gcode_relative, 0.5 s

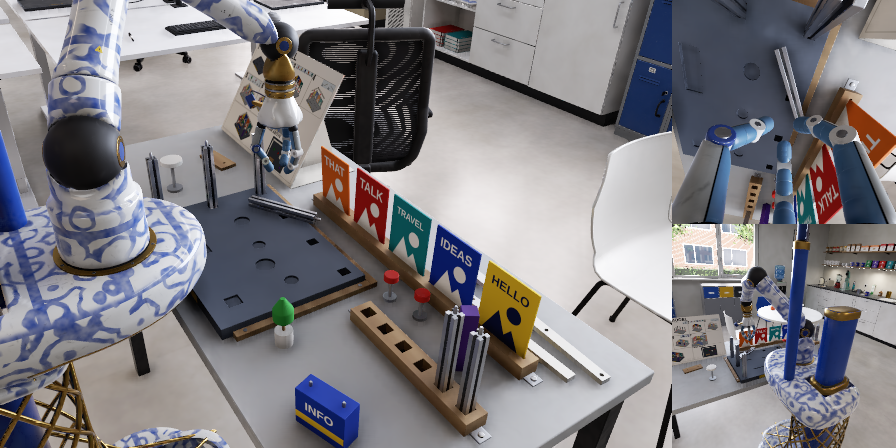R 455 142 154, -5 -5 -100, 96 -26 -3, 27, tips 0 -22 147, 18 11 147, -18 11 147. Base. Camera -68 -880 735, 46 71 -54, 84 -53 2

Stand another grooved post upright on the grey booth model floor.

G91 G1 X-15.8 Y-12.2 Z-38.5 A5.8 B14.1 C-17.3 S44.6
M100 (thumb) 0.0 -2.3 -0.5
M100 (index) 1.7 0.9 -0.1
M100 (middle) -1.7 1.1 -0.1
